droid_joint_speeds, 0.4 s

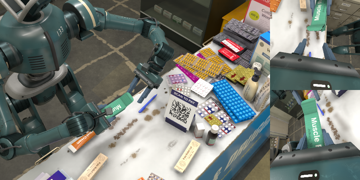R joints 45 15 -35 97 -91 89 -16, 421 39 1012, -22 80 -56, 91 -4 -42, 47. L joints 58 56 -47 105 -71 84 -51, 434 172 1024, -6 -66 -75, -100 8 0, 56. Torso joints 398. Base. Camera 1018 -436 1955, -47 49 -73, 70 72 3

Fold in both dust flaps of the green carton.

[0.01, -0.07, 0.06, -0.24, 0.32, 0.10, 0.36, 0.60, 0.05, -0.08, 0.01, -0.14, 0.08, 0.13, -0.15, 0.33, 0.000, 0.000, 0.000, 0.000]
